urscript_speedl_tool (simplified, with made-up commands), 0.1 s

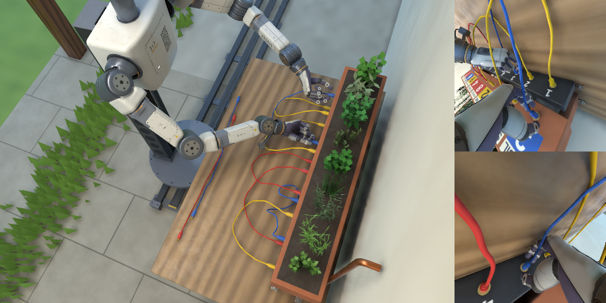R 209 1382 683, 86 14 -49, 29 65 70, 28, tips 15 26 124, 24 71 125, 6 68 125, -10 41 64, -21 39 59. L 286 1283 854, 95 16 -28, 32 -55 77, 28, tips 15 -26 124, 24 -70 125, 6 -68 125, -10 -40 66, -21 -39 59. Base. Camera 1422, -9 90 42, 99 10 0

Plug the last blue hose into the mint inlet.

right: speedl(in_tool([-0.047, -0.031, -0.067, 0.00, 0.00, 0.00]), a=5)
right: rq_move(185)
right: set_thumb([0.000, 0.000, 0.000])
right: set_index([0.000, 0.000, 0.000])
right: set_middle([0.000, 0.000, 0.000])
right: set_ring([0.000, 0.000, 0.000])
right: set_little([0.000, 0.000, 0.000])
left: speedl(in_tool([-0.048, 0.033, -0.066, 0.00, 0.00, 0.00]), a=5)
left: rq_move(186)
left: set_thumb([0.000, 0.000, 0.000])
left: set_index([0.000, 0.000, 0.000])
left: set_middle([0.000, 0.000, 0.000])
left: set_ring([0.000, 0.000, 0.000])
left: set_little([0.000, 0.000, 0.000])
set_base([0.000, 0.000, 0.00])
